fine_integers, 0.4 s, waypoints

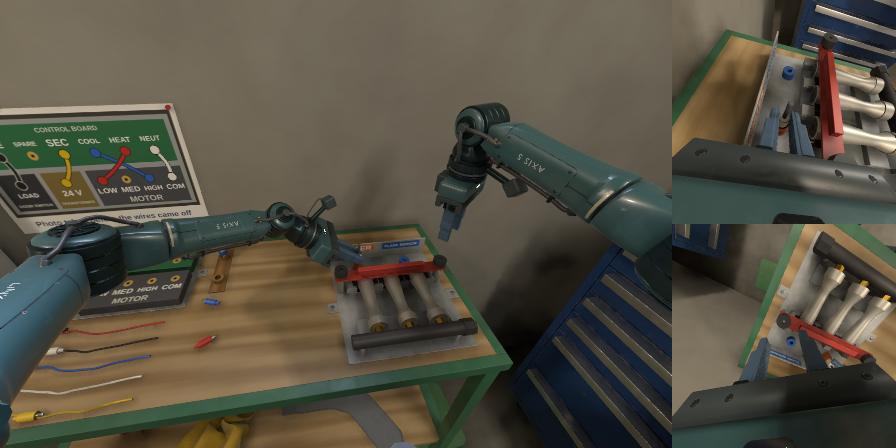R 606 -111 158, 1 0 -100, -87 50 -1, 40. L 604 78 49, 29 -76 -58, -93 -36 0, 14. Base. Head 12 36. Camera 115 19 493, 79 18 -58, 22 -98 0
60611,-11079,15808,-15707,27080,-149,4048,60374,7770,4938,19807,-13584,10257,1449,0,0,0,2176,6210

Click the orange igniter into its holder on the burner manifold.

60607,-11100,15771,-15705,27081,-148,4048,60353,7867,4839,19822,-13580,10235,3456,-10,12,1,2150,6210
